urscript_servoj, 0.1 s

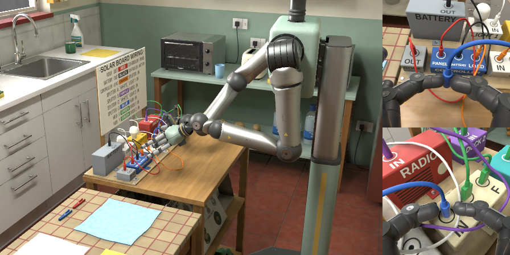R joints 46 7 -103 55 69 -90 154, 643 -185 74, 62 -66 -43, -74 -68 -3, 15, tips 0 -17 129, 23 103 129, 0 15 130, -23 97 134. L joints -13 1 -6 116 1 -46 89, 577 185 150, 84 -8 -54, -10 -100 0, 6, tips 0 14 129, 23 -77 145, 0 -10 131, -23 -78 145. Torso joints 853. Base. Camera -57 1860 947, 25 -89 -37, -96 -28 1
servoj([0.8038, 0.1305, -1.7968, 0.9671, 1.2096, -1.5733, 2.6838]) # right
rq_move(224) # right
set_thumb([0.000, -0.017, 0.129]) # right
set_index([0.023, 0.103, 0.129]) # right
set_middle([0.000, 0.015, 0.130]) # right
set_ring([-0.023, 0.097, 0.134]) # right
servoj([-0.2225, 0.0100, -0.0977, 2.0316, 0.0134, -0.8047, 1.5464]) # left
rq_move(244) # left
set_thumb([0.000, 0.014, 0.129]) # left
set_index([0.023, -0.077, 0.145]) # left
set_middle([0.000, -0.010, 0.131]) # left
set_ring([-0.023, -0.078, 0.145]) # left
set_torso([0.853])
set_base([0.000, 0.000, 0.0000])

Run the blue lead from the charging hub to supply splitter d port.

servoj([0.8042, 0.1367, -1.7791, 0.9674, 1.1989, -1.5617, 2.6800]) # right
rq_move(227) # right
set_thumb([0.000, -0.016, 0.129]) # right
set_ring([-0.023, 0.101, 0.132]) # right
rq_move(255) # left
set_thumb([0.000, 0.007, 0.125]) # left
set_middle([0.000, 0.000, 0.126]) # left
set_base([0.000, 0.000, 0.0003])
